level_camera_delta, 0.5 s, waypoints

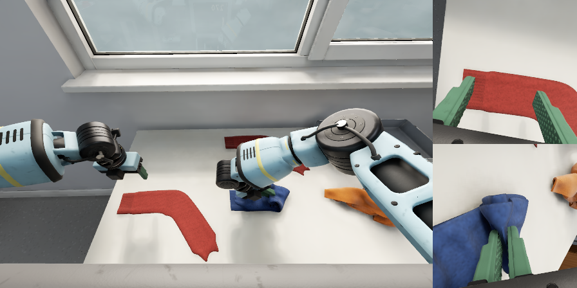R 192 581 283, 76 65 2, 65 -76 2, 9. L -280 500 308, 0 99 17, 100 0 0, 70. Base. Head 0 48. Camera 1379, 0 74 67, 100 0 0

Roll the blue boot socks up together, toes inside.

R495505497500503500515 L500500500 B500500500 E500500
